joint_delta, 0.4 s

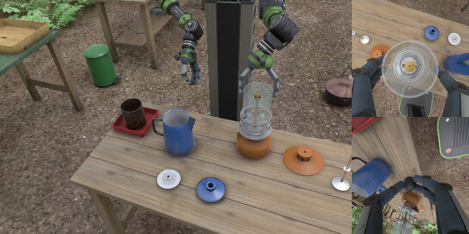R joints -50 -34 111 -62 -51 -78, 322 -81 174, 37 21 -91, -91 29 -30, 18, tips 0 -20 144, 12 14 146, -12 15 146. L joints 14 -10 117 43 -86 79, 498 242 295, 46 6 -88, 14 -99 0, 97, tips 0 57 146, 12 -56 147, -12 -57 147. Torso joints 821. Base. Camera 1415 343 1002, -67 -33 -66, -35 93 -11

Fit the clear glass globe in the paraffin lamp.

R500500500500500500485t500516495i500491497m500483492 L500490417509569435485t500487501i500512501m500512501 B500500500
